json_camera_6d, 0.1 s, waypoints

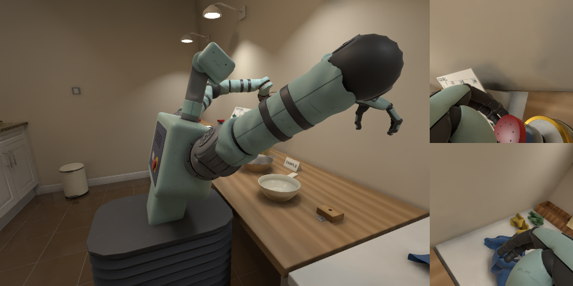R 444 -42 561, 28 85 45, 65 18 -74, 60, tips 12 3 104, 18 75 106, 3 75 105. L 301 -170 1243, -4 97 25, -24 23 -94, 38, tips 13 -13 105, 18 -63 105, 4 -64 106. Base. Camera 1210, -2 -97 -25
{"right": {"position": [0.444, -0.042, 0.561], "rotation": [0.708, -0.499, 0.500, 0.648, 0.180, -0.740], "gripper": 0.060, "thumb": [0.012, 0.003, 0.104], "index": [0.018, 0.075, 0.106], "middle": [0.003, 0.075, 0.105]}, "left": {"position": [0.301, -0.170, 1.243], "rotation": [0.970, 0.098, -0.222, -0.239, 0.229, -0.943], "gripper": 0.038, "thumb": [0.013, -0.013, 0.105], "index": [0.018, -0.063, 0.105], "middle": [0.004, -0.064, 0.106]}, "base": [0.000, 0.000, 0.000]}

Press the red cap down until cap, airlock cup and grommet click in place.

{"right": {"position": [0.444, -0.042, 0.561], "rotation": [0.706, -0.498, 0.503, 0.652, 0.180, -0.737], "gripper": 0.060, "thumb": [0.013, 0.003, 0.104], "index": [0.018, 0.075, 0.106], "middle": [0.003, 0.076, 0.105]}, "left": {"position": [0.300, -0.166, 1.243], "rotation": [0.970, 0.106, -0.221, -0.239, 0.223, -0.945], "gripper": 0.023, "thumb": [0.013, -0.025, 0.103], "index": [0.018, -0.056, 0.104], "middle": [0.004, -0.059, 0.105]}, "base": [0.000, -0.001, 0.000]}
